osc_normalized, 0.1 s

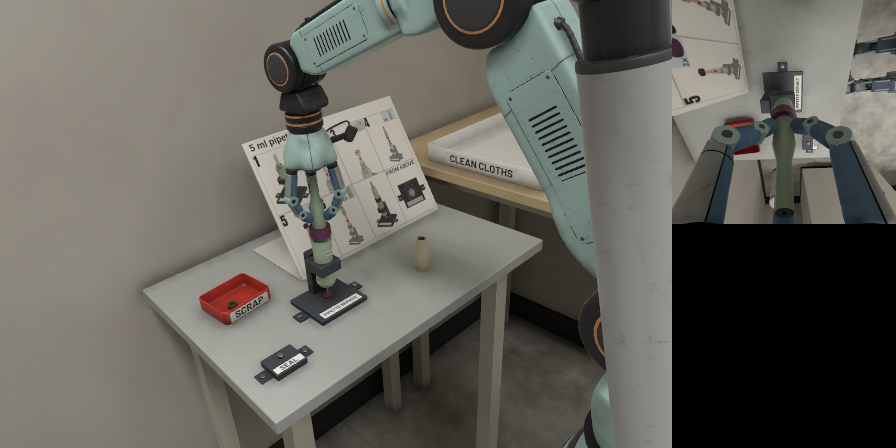R 491 -37 953, -1 -2 -100, -76 65 -1, 20, tips 0 -17 146, 15 9 147, -17 9 146. Base. Camera -106 541 1351, 62 -64 -46, -75 -65 -10

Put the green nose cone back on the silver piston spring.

[0.000, 0.000, 0.000, 0.000, 0.000, 0.000, 0.92, 0.000, -0.014, 0.003, 0.015, 0.011, 0.009, -0.013, 0.010, 0.007, 0.000, 0.000, 0.000]
